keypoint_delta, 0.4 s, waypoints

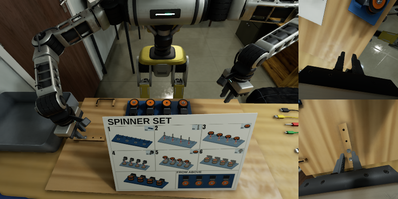R -313 527 246, 0 100 1, -4 1 -100, 22. L 311 473 374, -1 100 1, -19 -1 98, 22. Base. Camera 593, -3 78 62, 100 4 0

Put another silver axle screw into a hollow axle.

R499528500501499498501499498 L500500500 B500500500
